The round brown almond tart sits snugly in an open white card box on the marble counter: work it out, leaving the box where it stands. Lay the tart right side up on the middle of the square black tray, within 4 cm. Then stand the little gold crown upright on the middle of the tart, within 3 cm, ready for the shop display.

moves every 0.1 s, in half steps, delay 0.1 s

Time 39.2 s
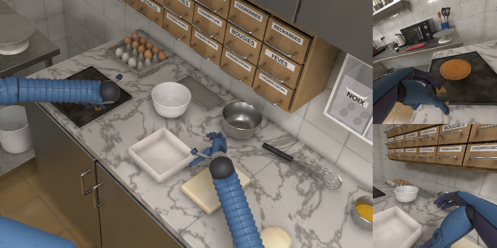C544 R543821545457575551551474582116t515473639i523611642m506611642r489612637e583823383 L435834617512591540596500472040t514485645i524429642m506431642r491464558e342764536

L447482592503488500500e516512511
L447484592503488500500e523512513
L447490592503488500500e529514515
L449506588503490500500t502490501m500504499e535520519
L458530573503494500500e530526520
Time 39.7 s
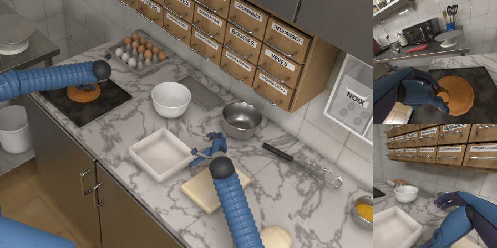C544 R543821545457575551551474582116t515473639i523611642m506611642r489612637e583823383 L420832643507591541599500483040t514485645i524429642m506431642r491464558e345767538

L468548553e526530520
L479548529e522528518
L492534509e517520512
L499514498e515512509
L500500497e513508507
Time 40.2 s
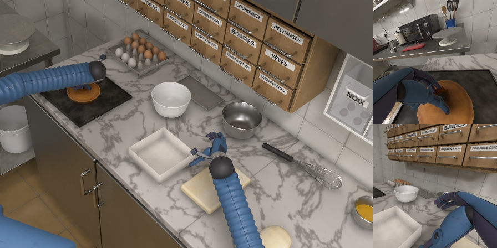C544 R543821545457575551551474582116t515473639i523611642m506611642r489612637e583824383 L414844654506591542599500485040t516485645i524429642m506431642r491464558e348772541

hold
Lt500491500
hold
hold
hold
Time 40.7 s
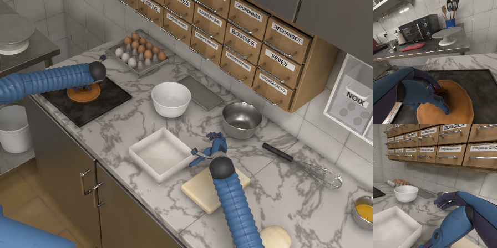C544 R543821545457575551551474582116t515473639i523611642m506611642r489612637e583823383 L414844654506590542599500485040t515485644i524429642m506431642r491464558e348773541

Lt500494500i500504499m500502499
Lt500499500i500501500m500501500
Lt500501500i500499500m500499500
hold
Lt500501500i500499500m500499500
